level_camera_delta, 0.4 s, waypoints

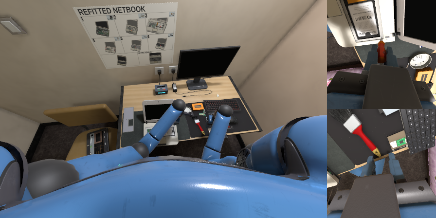R 336 759 289, -1 100 -1, 99 1 -10, 32. L 84 748 320, -1 100 0, 26 0 97, 20. Base. Head -5 60. Camera 1614, 0 87 50, 100 0 0

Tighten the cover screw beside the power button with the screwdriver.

R500500500 L500501500500402500480 B500500500
